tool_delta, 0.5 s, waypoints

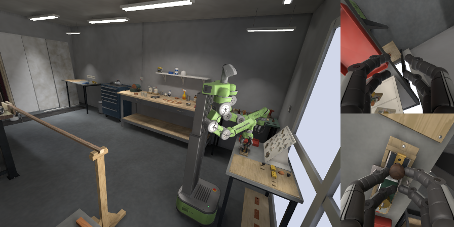R 786 704 1289, -1 100 0, -99 -1 11, 23, tips 18 -19 147, 18 20 147, -18 9 144, -18 -8 143. L 1081 669 1581, 0 100 0, 89 0 46, 26, tips 18 21 146, 18 -21 147, -18 -21 147, -18 21 147. Base. Camera 766, 3 32 95, 100 -8 0

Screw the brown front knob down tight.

R510484500500500631485t500506498i500489497m500500500r500500500 L500500500500500500499t500500500i500500500m500500500r500500500 B500500500
